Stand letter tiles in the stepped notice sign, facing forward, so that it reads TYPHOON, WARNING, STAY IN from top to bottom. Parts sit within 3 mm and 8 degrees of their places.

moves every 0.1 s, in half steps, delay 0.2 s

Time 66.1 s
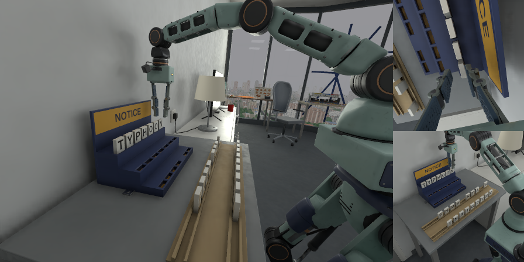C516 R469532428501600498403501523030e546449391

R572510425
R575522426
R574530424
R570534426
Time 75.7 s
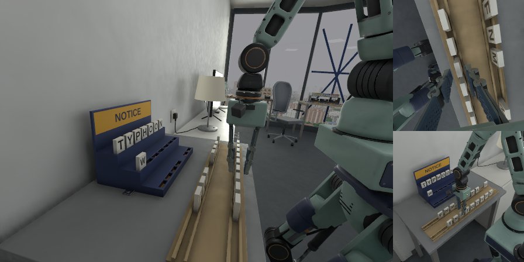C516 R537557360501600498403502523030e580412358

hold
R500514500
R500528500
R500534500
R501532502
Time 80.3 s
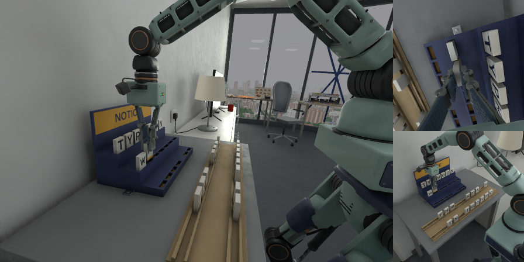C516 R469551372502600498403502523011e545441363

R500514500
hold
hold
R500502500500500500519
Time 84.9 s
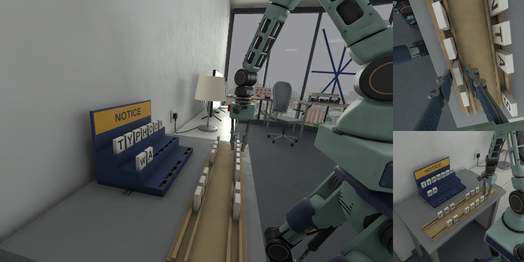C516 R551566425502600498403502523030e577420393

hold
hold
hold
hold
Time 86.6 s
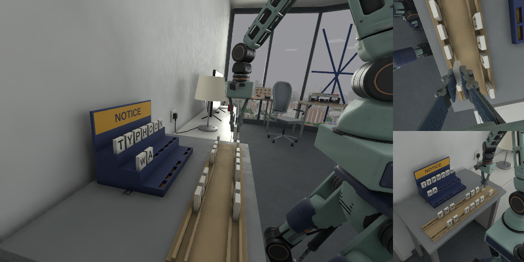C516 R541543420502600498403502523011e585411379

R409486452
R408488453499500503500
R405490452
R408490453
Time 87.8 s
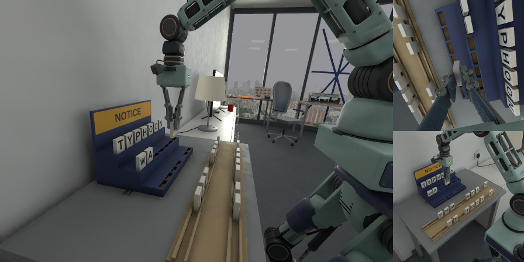C516 R481537388502600498403503523011e555431369

R475514487
R491512495
R497508499501500502500
R501502502
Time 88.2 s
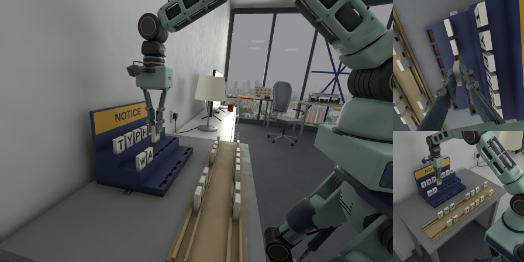C516 R472539383502600498403502523011e550436368

hold
hold
R500520500
R500538500
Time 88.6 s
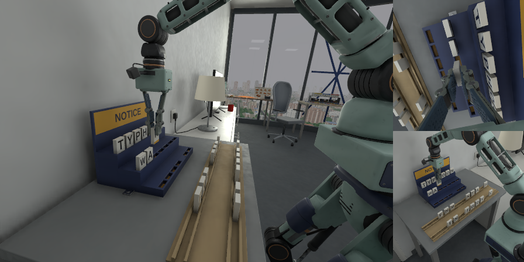C516 R472540384501600498403502523011e550436368

R500550500
R500548500
R500540500
R500530500
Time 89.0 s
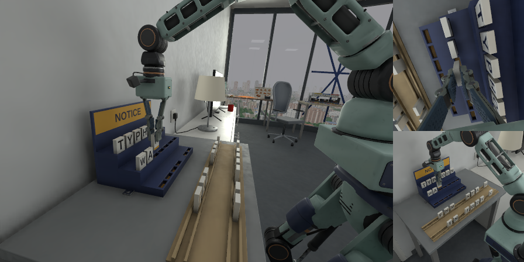C516 R472548384501600498403502523011e547440368

R500520500
R500516500
hold
hold
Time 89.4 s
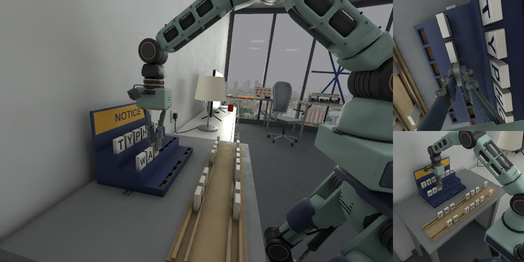C516 R472554384501600498403502523011e546442369

R501502502500500500519
hold
hold
hold
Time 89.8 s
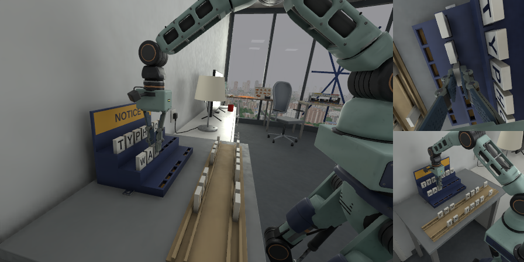C516 R472555384501600498403501523015e546442369

R499496498
R500476500
R502456499
R513444490
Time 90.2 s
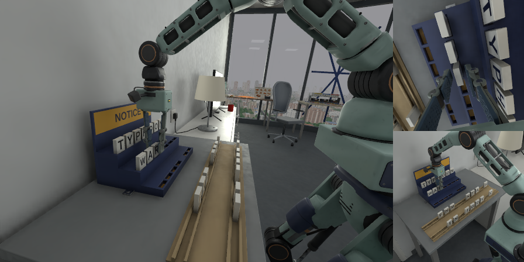C516 R472554384501600498403502523030e546441369

R527446477
R550464459
R567484444
R578504438e548450466
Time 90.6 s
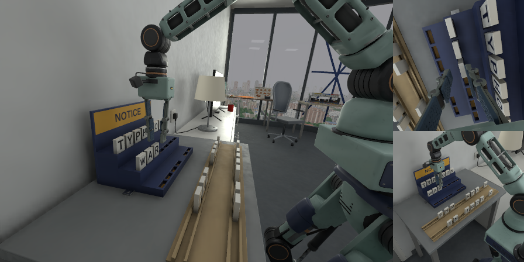C516 R476543380501600498403501523030e554432366

R580516439e544460466
R578524438
R575530441
R573536442
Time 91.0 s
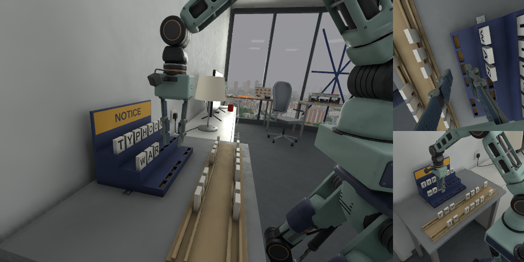C516 R493544367501600499403501523030e564422359

R566540447
R552538458
R534534472
R518526486
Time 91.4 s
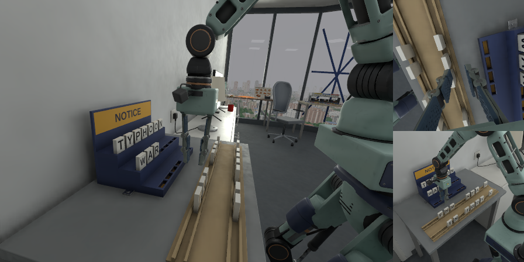C516 R508552355501600499403501523030e568419354

R507516495
R500506500
hold
hold
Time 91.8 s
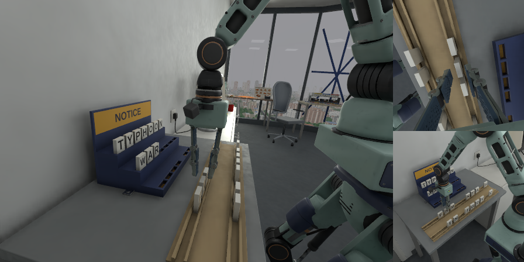C516 R512557352501600499403502523030e567420354

hold
R500516500
R500530500
R500534500
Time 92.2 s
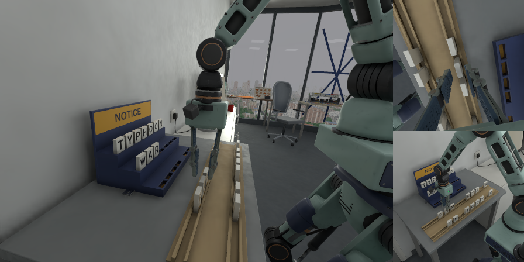C516 R511558353501600499403501523030e566421354

R500530500
R500524500
R500516500
R500508500
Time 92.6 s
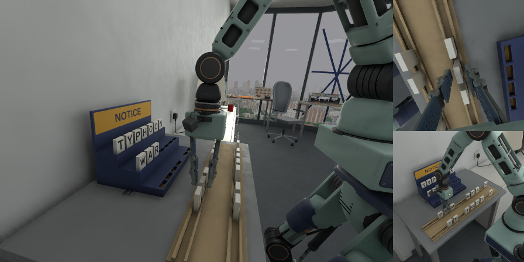C516 R511565353502600499403502523030e562424354

hold
hold
R500500500500500500470
hold
hold
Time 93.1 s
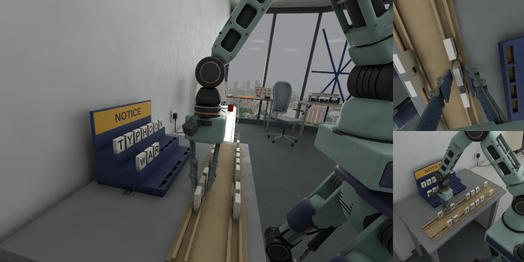C516 R511566353501600499403502523030e561425354

hold
hold
hold
hold
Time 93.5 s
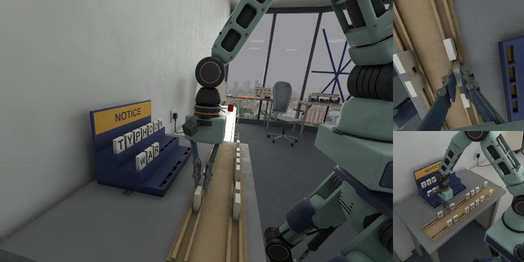C516 R511566352501600499403502523011e561425354

hold
R501476502
R500450500
R500428500e545466498
R497420503e548466501
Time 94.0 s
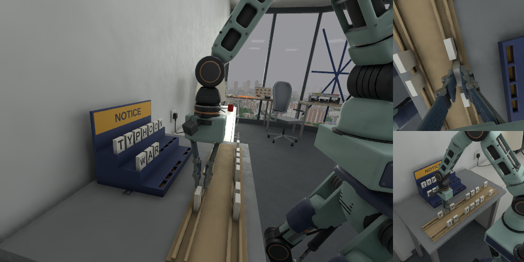C516 R511563353501600499403502523011e564422354

R485430515e532476508
R471448534e511492515
R452462556e490506522
R439468570e474514526
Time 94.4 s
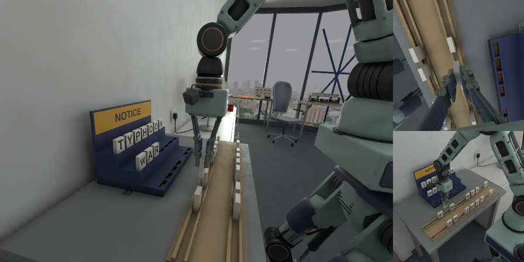C516 R509547355501600499403501523011e572417355

R433474577e466520528
R433478577
R433482577
R431484578
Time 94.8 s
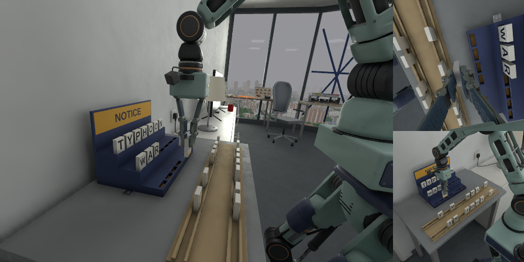C516 R496541370502600498403502523011e565421362

R431488578
R434492574
R449502557
R464510542
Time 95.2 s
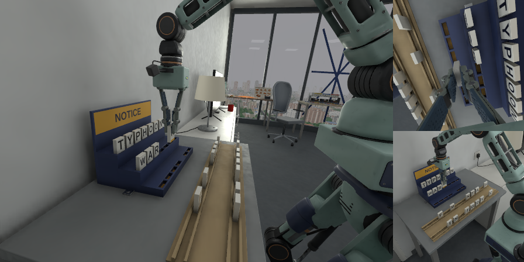C516 R481537387502600498403502523011e555430370

R479514522
R492512508
R498508501
hold
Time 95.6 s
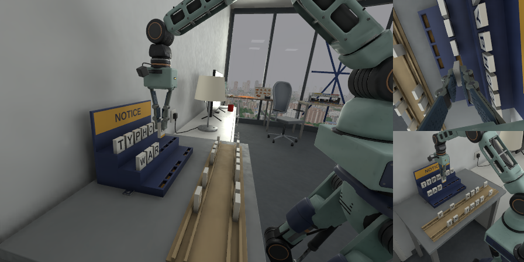C516 R474539395502600498403502523011e551436373

hold
hold
R502518499
R502538499
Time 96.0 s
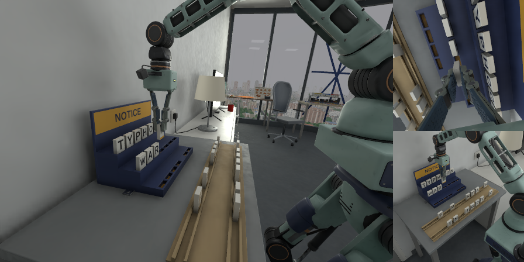C516 R474540395501600498403502523011e551436373

R502550499
R500548500
R500540500
R499530498
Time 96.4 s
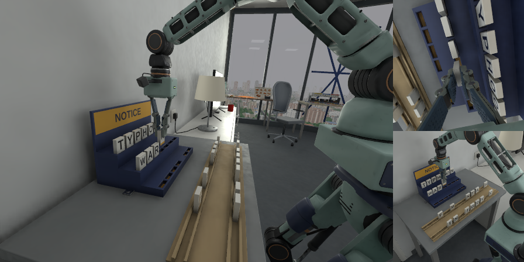C516 R474548395501600498403502523011e548439374

R499520498
R500516500
hold
R502502499
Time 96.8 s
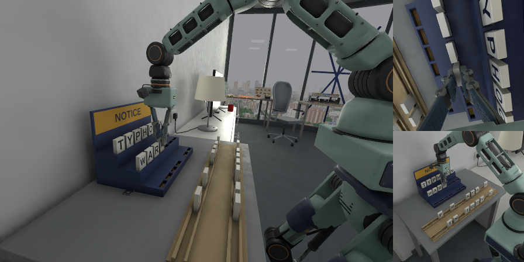C516 R474554395501600498403501523011e547441374

hold
R500500500
R500500500500500500519
hold
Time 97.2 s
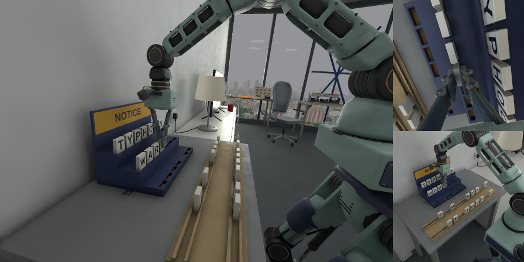C516 R474555395501600498403501523011e547441374

hold
hold
R500496500
R500474500e505492491
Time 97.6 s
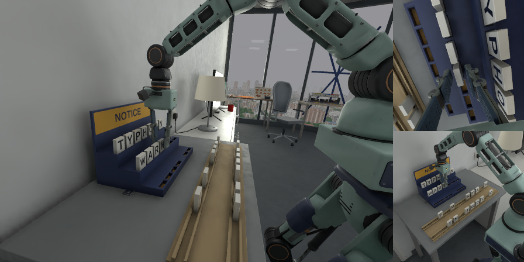C516 R474555395501600498403501523030e547441374

R503450497
R516436482
R534434468
R552450445
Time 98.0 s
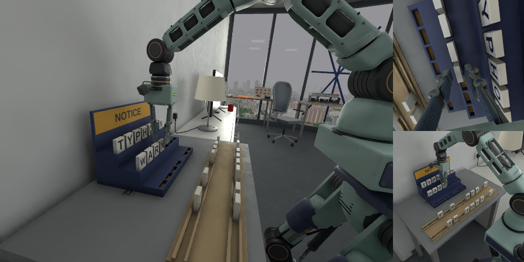C516 R475547394501600498403501523030e550436372

R567472429
R575492422
R574504420
R574512420
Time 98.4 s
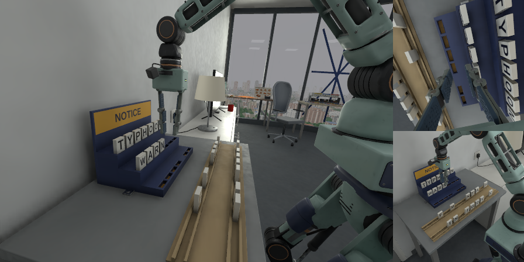C516 R488538381500600499403501523030e563423365

R576516419
R577520421
R575526422
R574530420
